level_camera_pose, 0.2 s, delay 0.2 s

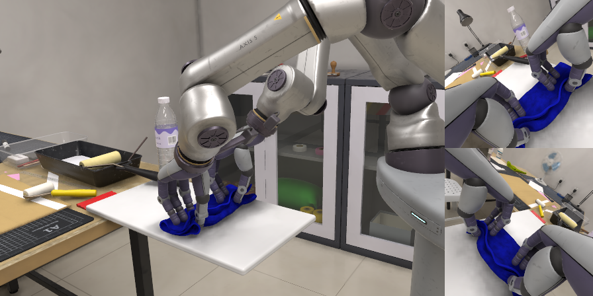R -3 327 793, -3 99 -11, -97 0 26, 19, tips 17 34 136, 24 69 138, 6 71 138, -13 68 134. L -70 330 709, 7 99 10, 61 4 -79, 19, tips 17 -35 136, 24 -69 138, 5 -70 137, -13 -67 134. Camera 1173, -1 27 96, 100 5 0
R499582448497599489403500526019t500500500i500500500m500500500r500500500 L483583427507599510561504421019t500500500i500500500m500500500r500500500

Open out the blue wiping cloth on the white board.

R499579448497599489403500526031t499494501i501506501m500504501r499507500 L482579427507599510561504421030t499506501i501495501m500495501r499491500
